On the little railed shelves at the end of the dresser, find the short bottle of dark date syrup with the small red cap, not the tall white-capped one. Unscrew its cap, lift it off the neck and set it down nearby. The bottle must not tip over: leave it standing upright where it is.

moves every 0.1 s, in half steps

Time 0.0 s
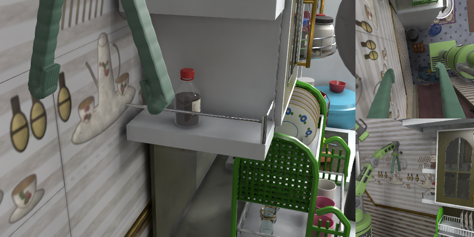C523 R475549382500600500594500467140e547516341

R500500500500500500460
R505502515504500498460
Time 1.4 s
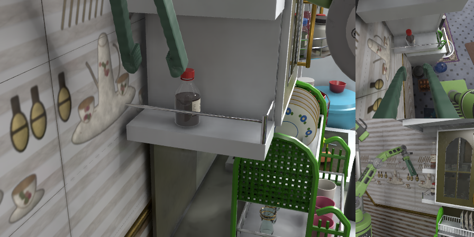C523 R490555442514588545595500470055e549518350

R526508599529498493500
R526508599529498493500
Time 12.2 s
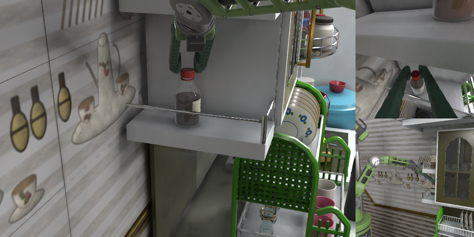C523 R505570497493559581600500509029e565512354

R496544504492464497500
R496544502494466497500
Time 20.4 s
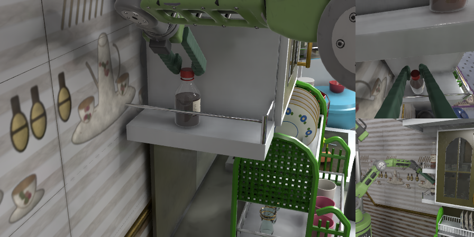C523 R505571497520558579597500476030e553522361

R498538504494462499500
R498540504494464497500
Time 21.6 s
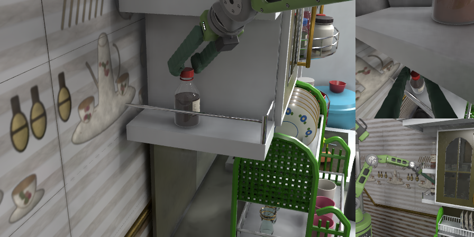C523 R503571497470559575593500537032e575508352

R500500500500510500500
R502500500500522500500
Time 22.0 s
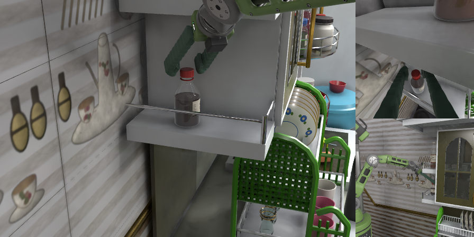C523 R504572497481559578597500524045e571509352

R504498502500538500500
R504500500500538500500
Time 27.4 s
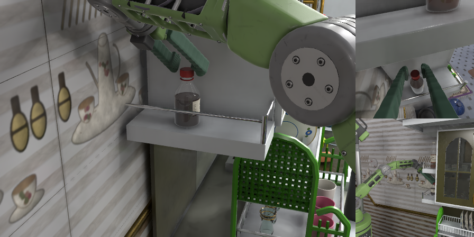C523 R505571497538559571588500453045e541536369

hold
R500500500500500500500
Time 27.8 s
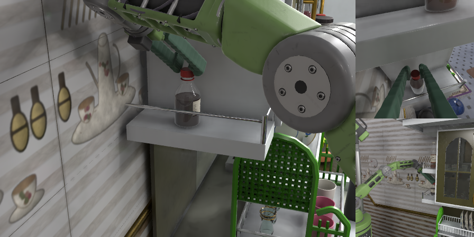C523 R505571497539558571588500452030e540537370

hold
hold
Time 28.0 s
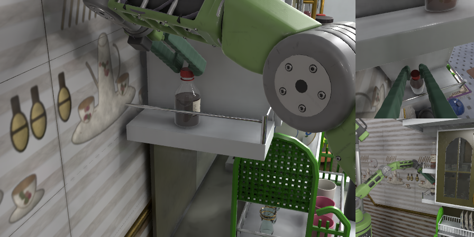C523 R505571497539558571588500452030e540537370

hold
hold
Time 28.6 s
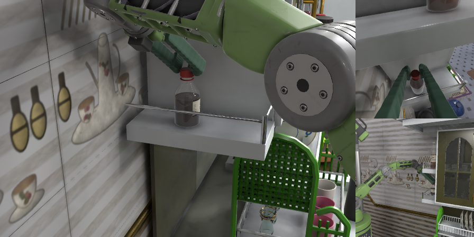C523 R505571497537558573589499455030e541536370

R499536506494474499500
R499536506492468499500
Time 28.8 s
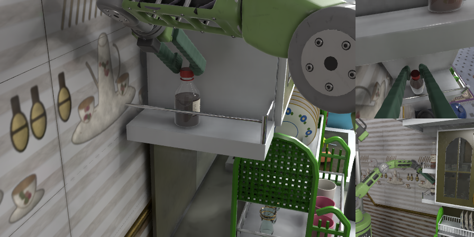C523 R505571497529558576594499465030e545530366

R499536506494464499500
R497538506494464499500
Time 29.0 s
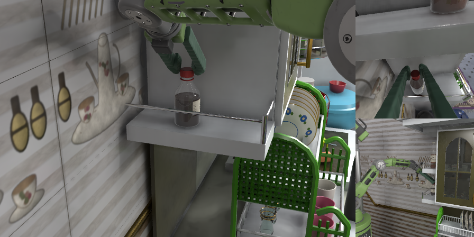C523 R505571497517558580598500479030e553522361

R497538506492464499500
R498540504492466499500
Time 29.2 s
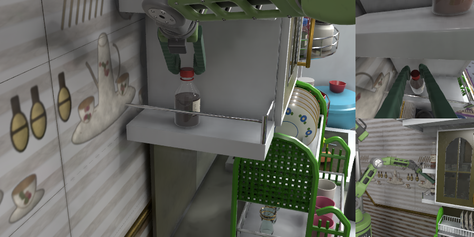C523 R505571497506558581600500493030e559517357

R498540504492466499500
R496542504492466497500
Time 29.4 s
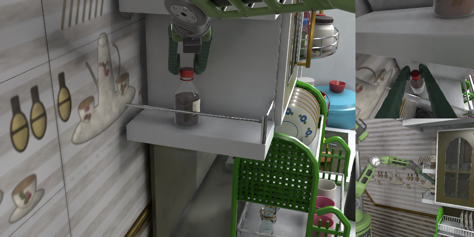C523 R504571497495559581600500506030e564513355

R496542504494464497500
R496542504494466497500
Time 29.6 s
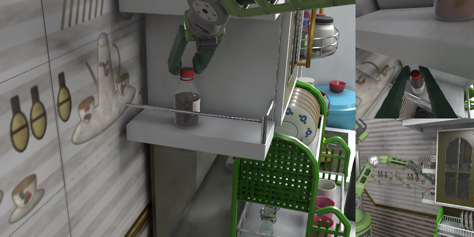C523 R504571497484559579598500520030e569511353

R496542504494472497500
R498538502494478497500
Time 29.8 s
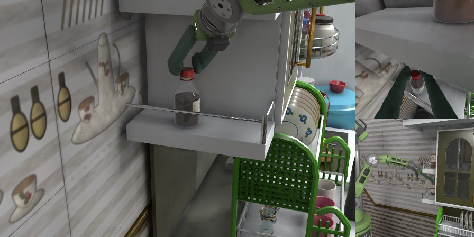C523 R504571497477559577596500528030e572509352

R498518502498488500500
R498498500500496500500
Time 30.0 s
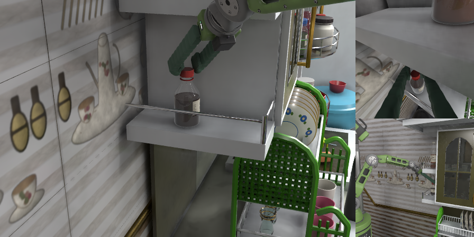C523 R504571497473559576594500533030e574509352

R498484500500500500500
R498472500
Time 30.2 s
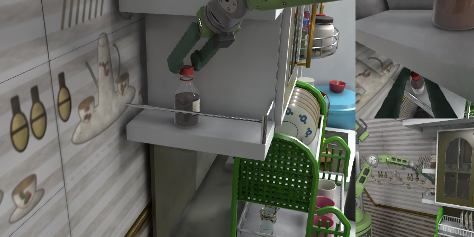C523 R503569497473559576594500533030e574508351

R500480498
hold
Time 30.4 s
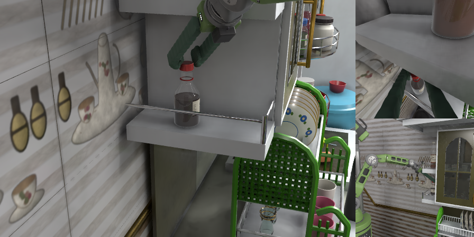C523 R504567497473559576594500533030e574508351

hold
hold
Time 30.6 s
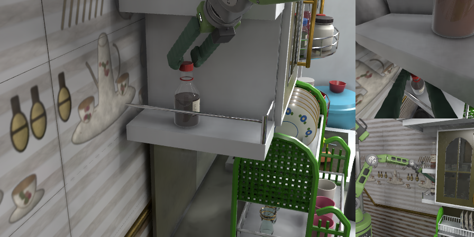C523 R503567497473559576594500533030e574508351

R511496495502506500500
R523494490502516500500
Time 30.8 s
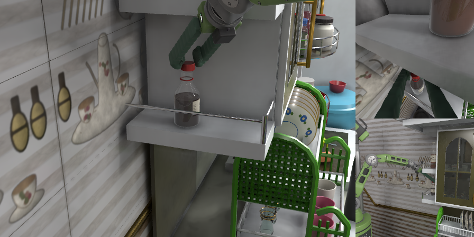C523 R505567496475558577595500530030e575508350

R537496488500524500500
R551500491500530500500
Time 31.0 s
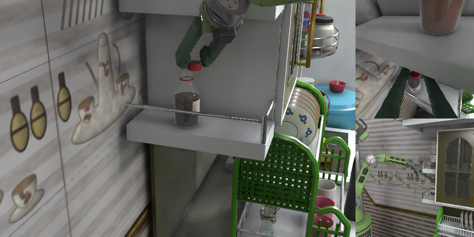C523 R510567495483558579598501521030e575507348

R554508499500534500500
R552518503500534498500
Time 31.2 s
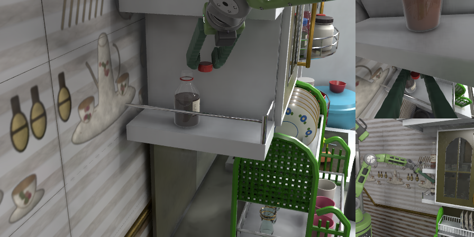C523 R514567495490558581599501511030e574507347

R548534507500534498500
R543548508500534500500
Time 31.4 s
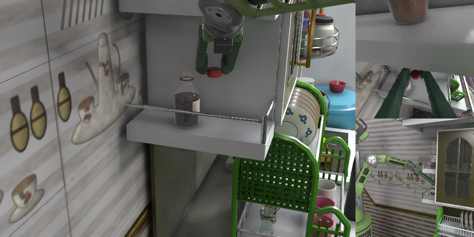C523 R521572495503558581600500496030e572508349

R537560510498534500500
R533572511498532500500
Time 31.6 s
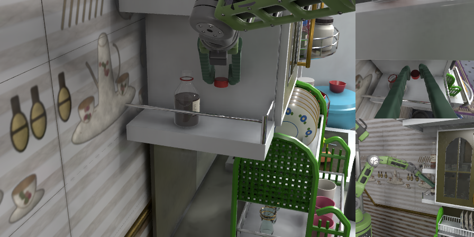C523 R525579497513559580599500483030e569510352

R525580511500528500500
R519580510500524500500
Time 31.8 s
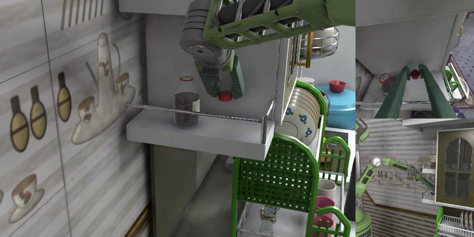C523 R528588498521559578596500473030e565513357

R513568507500516498500
R507556507500510500500
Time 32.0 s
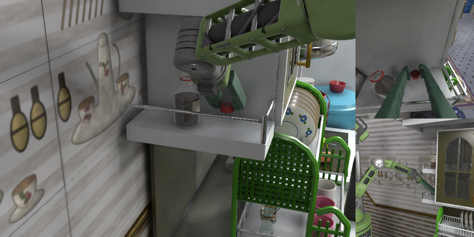C523 R529595499526559577595500468030e562517360

R504540502
R500526500
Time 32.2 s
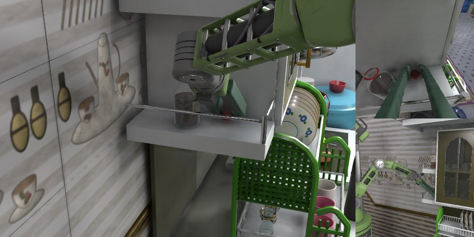C523 R529599499527559576594500467030e561518362

R500516498500500500500
R500510498500500500516
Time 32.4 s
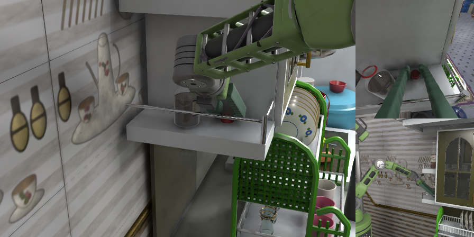C523 R529600499527559576594500467030e560519362

hold
R500502500
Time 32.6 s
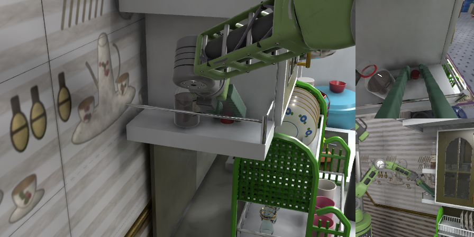C523 R529601499527559576594500467033e560519362

hold
hold
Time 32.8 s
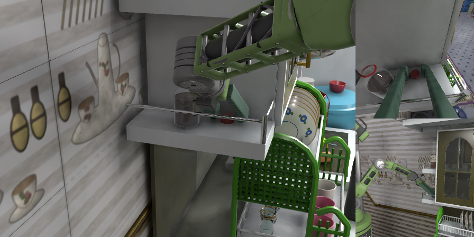C523 R529601499527559576594500467046e560519363

hold
hold
hold
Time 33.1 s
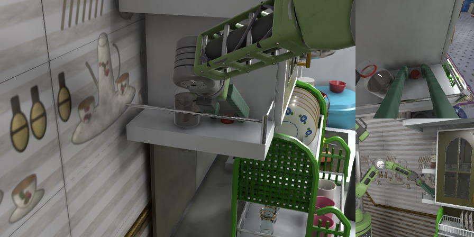C523 R529601499527559576594500467046e560519363

R495484489
R491466473
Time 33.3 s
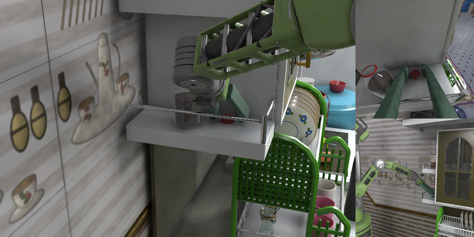C523 R529600498527559576594500467046e561518362

R483446450
R477436431500500500509
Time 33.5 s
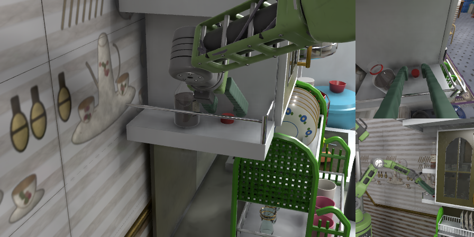C523 R527594493527559577594501467046e562515357

R472438419
R470448415498500500529
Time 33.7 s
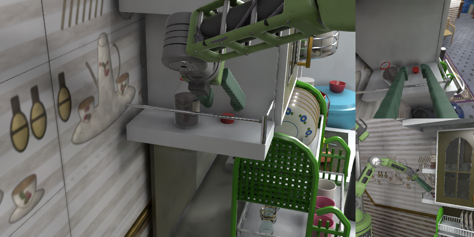C523 R524587484526558577594501467046e563512351

R469456412
R469462412498502498534
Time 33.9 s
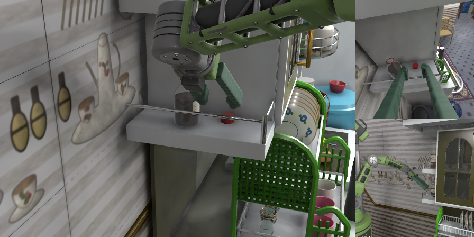C523 R521583477526559577595501468047e565509345

R472470423
R478480439
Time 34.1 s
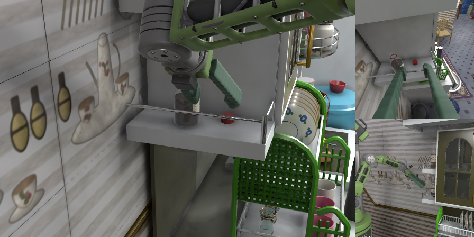C523 R517578465527558577594500467065e565507340

R489492469
R497498492
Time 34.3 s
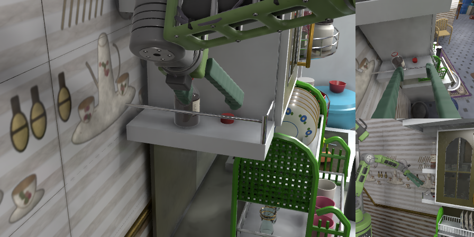C523 R516577461527558577594500467080e566506338

hold
hold
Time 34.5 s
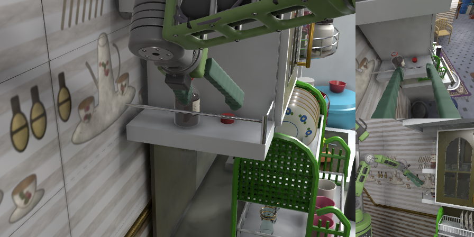C523 R516577461527559576594500467080e566506338

hold
hold
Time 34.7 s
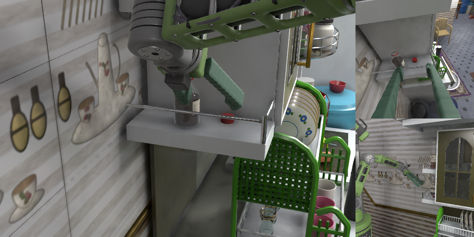C523 R516577461527559576594500467080e566506338

hold
hold
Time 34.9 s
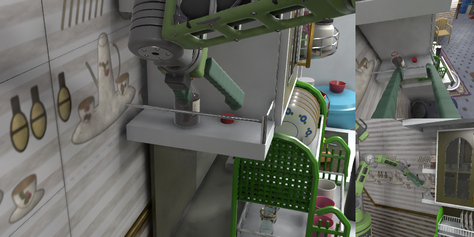C523 R516577461527559576594500467080e566506338

hold
hold
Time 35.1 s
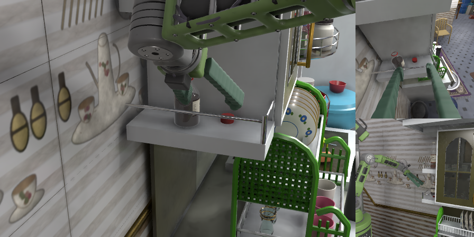C523 R516577461527559576594500467080e566506338

hold
hold
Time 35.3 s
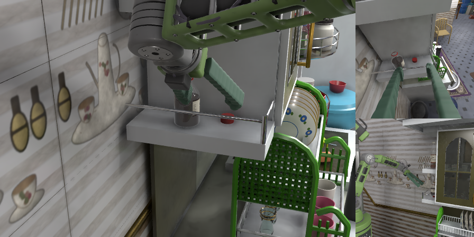C523 R516577461527559576594500467080e566506338

done
